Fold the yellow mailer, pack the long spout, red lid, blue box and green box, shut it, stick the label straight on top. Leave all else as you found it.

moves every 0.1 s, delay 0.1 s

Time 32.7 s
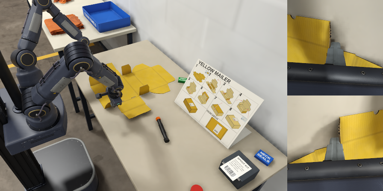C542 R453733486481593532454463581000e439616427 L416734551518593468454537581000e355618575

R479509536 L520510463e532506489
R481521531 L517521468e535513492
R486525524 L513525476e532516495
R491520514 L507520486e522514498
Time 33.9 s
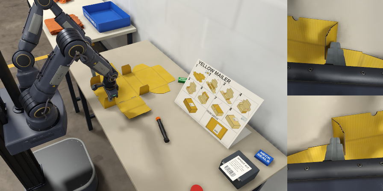C542 R453729487492599515451483586000e429608441 L416729550508599486451517586000e363610560

R504496492 L495496507
hold
hold
hold
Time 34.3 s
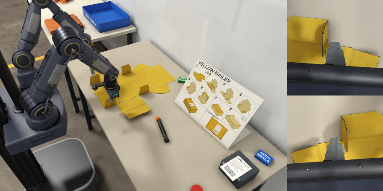C542 R454728485493599512451486586000e428608441 L415728552507599488451514586000e362609559

hold
hold
R499500499
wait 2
R499500500
hold
R499497501500496498540 L500497499501504499540
R500491503500490495540 L500494499503512499540
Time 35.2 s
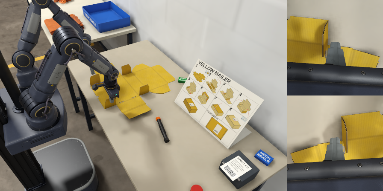C542 R454728485493599512451486586000e427608441 L415728552507599488451514586000e362609559

R500487505501485492540 L499492498505518499540
R500485507501483491540 L499491498505520499540
R500486509500483491540 L500491498505519498540
R500487512500483491540 L500492498505519498540
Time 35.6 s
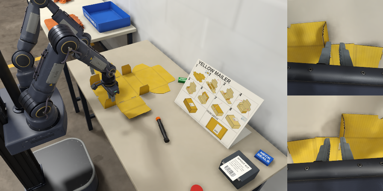C542 R454723487501599512433492574036e423604440 L415725552506600492474509596031e360607558

R500490513501483491537 L500493497505520499540
R500495514502483493500 L500493497505520499535
R500500515503483496500 L500494497505519499500
R500504518504482498500 L500496497504520499500
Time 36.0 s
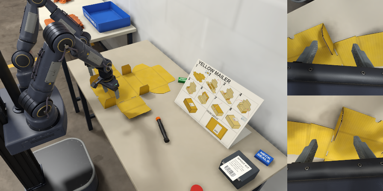C542 R454720493509598515417499555080e422604440 L416722551506600498502502600088e359606556

R500506521505482499500 L501497496502520500500
R500507524505482500500 L500498497501519501500
R500508527505481500500 L500499497501520502500
R500508527505481500500 L501500496501520501500
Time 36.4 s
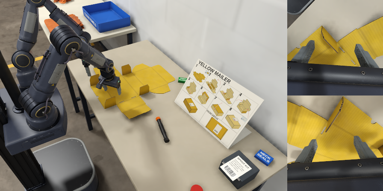C542 R455723502505597523405497531080e429609442 L416722550506600499529499596088e359607558

R500507527505482499500 L501500495501520501500
R500507527505482499500 L500500495501520501500
R500508527505482500500 L500500495501520501500
R500508527505481500500 L500500495501520502500
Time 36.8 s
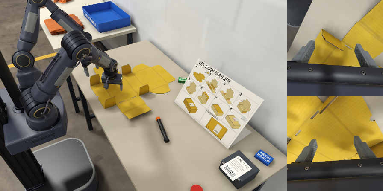C542 R455727514498595530400496505080e438617444 L417722548504600499556499583088e360608559

R500508527505481500500 L501500495501520502500
R500508527505482499500 L501501496501520501500
R501508527505482500500 L501501496500520501500
R500507527505482500500 L500501495500520501500
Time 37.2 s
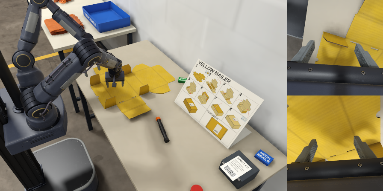C542 R455730525490593534402497478080e446627447 L417722546501600500577499564088e361610560

R500508527505482500500 L501500496501516501500
R500508527505481499500
R500506521504485499500
L499499499
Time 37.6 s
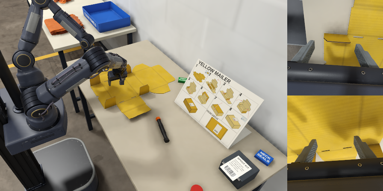C542 R456734536480591536411499453080e452638452 L418723545500600500587500549088e362610561

R499500502
hold
hold
R499516503 L500513500
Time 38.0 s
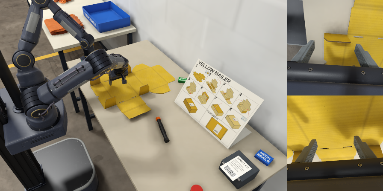C542 R456734538479591537413500451080e452638452 L418722545500600500587500549088e362610561

R499531506 L500526501
R499533506 L501533502
R500523502 L501530502
R500512499 L503517502
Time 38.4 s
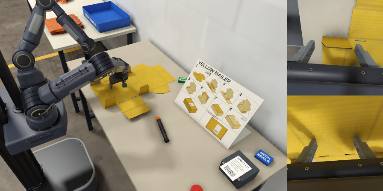C542 R456744540479591537413500451080e454645456 L418733546500600500587500549088e370616562

L506505503
L509492505
L511484506
L514479508
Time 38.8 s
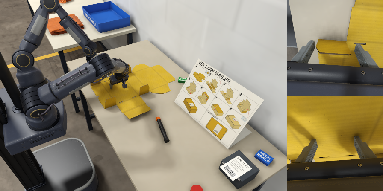C542 R456744540479590537413500451080e454646456 L421734547500600500587500549088e371617563

L519478511
L525480514
L531483517
L536491521
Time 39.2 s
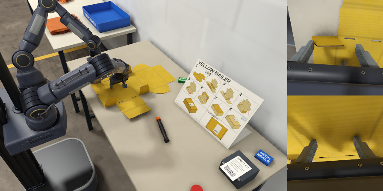C542 R456744540479590538413500451080e454646456 L428725551498600500587502549090e370617564

L539498523
L536507521
L531512518
L520513512
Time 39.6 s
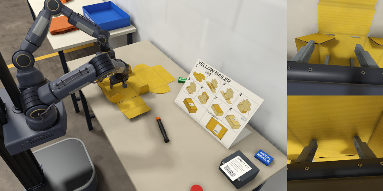C542 R456744540479590538413500451080e454646456 L441723558498600499587502549088e376623565

R499508499 L511512507
R499490499
R499468499 L500507501
R499448500
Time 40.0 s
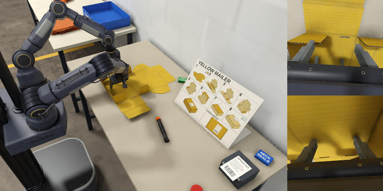C542 R456741540479591537413500451080e453642455 L447726562498600499587502550087e380627566

R495445497
R483457491
R470474482
R460492477
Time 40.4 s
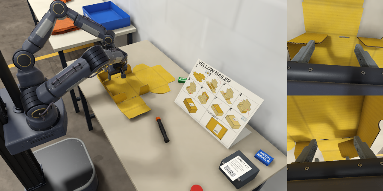C542 R452723537480591537413500451080e447629448 L447726562499600500587501550087e380627566

R460507477
R471528484
R487541493
R497532499
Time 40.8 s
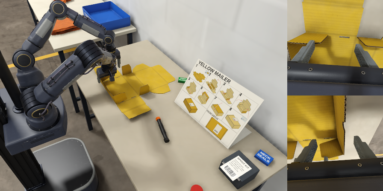C542 R439728530480591537413501451080e446627448 L447725562499600500587501550087e380627566

R500514499
hold
R499499499
R499499500
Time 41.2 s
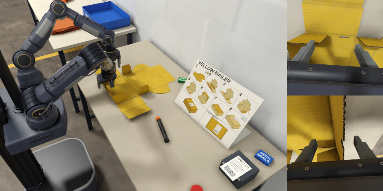C542 R439734530479591537413500451080e447629449 L447726562499600500587501550087e380627566

hold
L499506500502500497500
L502505502504500494500
L504504503505501491500
L504503504505501490500
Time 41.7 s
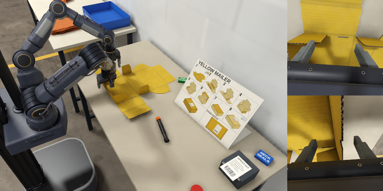C542 R438734530479591537413500451080e447629449 L448726563502600501587498550087e380626566

L502503503504501492500
L500503501503500495500
L499504500
hold
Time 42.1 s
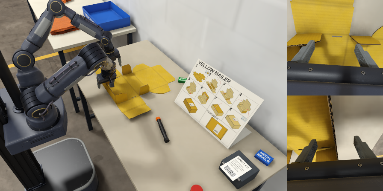C542 R438734530479591537413500451080e447629449 L449725564511599506586487549087e378623565

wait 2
R499500499500500500460
R499500499500500500460
R499499500500500500460
R499499500
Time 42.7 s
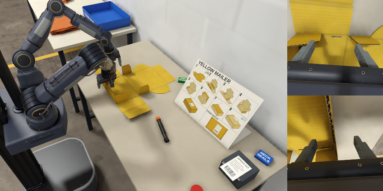C542 R438734530479591537413500451080e447629449 L450726564512599507586487549087e378623565

R499499500500500500460
R500500499500500500460
R500500499500500500460
R499500500500500500468
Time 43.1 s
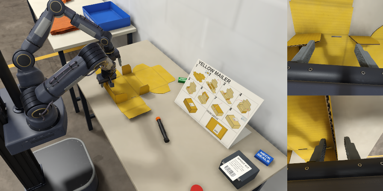C542 R439734530479591537413500451025e447629449 L450726564512599507586487549087e378623565

R499499500
L498503499
R500501500 L504497502500500500500
R500505500 L515488507499500502500
